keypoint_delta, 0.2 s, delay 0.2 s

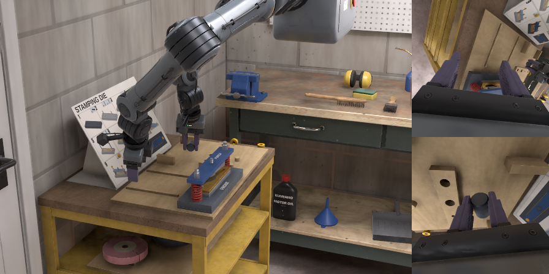R -57 796 2104, -1 95 31, -100 -4 9, 30. L -201 692 1671, -8 82 57, 14 -56 82, 70. Base. Camera 1710, 0 34 94, 100 1 0

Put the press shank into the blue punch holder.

R527469484443510448503508449 L500500500 B500500500
